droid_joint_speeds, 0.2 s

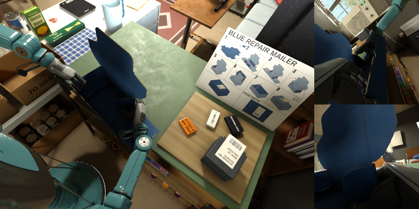R joints 19 23 -26 76 120 -31 -43, 522 -96 16, 13 89 -44, 93 5 37, 44, tips 24 21 124, 20 82 126, 4 78 125. L joints 83 53 -106 113 82 -22 -10, 423 111 62, 4 -18 -98, -38 91 -18, 34, tips 17 -25 124, 21 -69 126, 5 -79 125. Torso joints 335. Base. Camera 244 -395 720, 45 23 -86, 59 -80 9

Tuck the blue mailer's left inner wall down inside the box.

[0.00, 0.00, -0.01, 0.00, 0.00, 0.01, 0.00, 0.48, 0.000, 0.000, 0.000, 0.000, 0.000, 0.000, 0.000, 0.000, 0.000, -0.11, -0.06, 0.14, -0.28, 1.22, -0.14, -1.64, 0.71, 0.001, 0.031, 0.022, 0.001, -0.014, -0.003, 0.000, -0.013, 0.004, 0.000, 0.000, 0.000, 0.00]
